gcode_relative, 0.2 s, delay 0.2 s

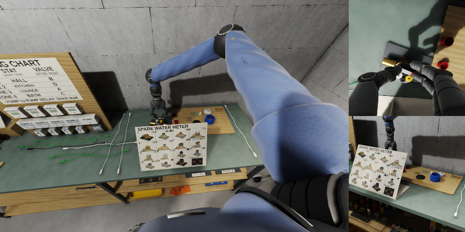R 831 -102 94, -4 0 -100, -15 -99 1, 23, tips 0 -24 176, 15 18 176, -15 26 178. Base. Head -16 46. Camera 136 -27 824, 66 -19 -72, -28 -96 0

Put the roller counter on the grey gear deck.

G91 G1 X0.4 Y1.0 Z0.2 A0.0 B0.0 C0.0 S8.2
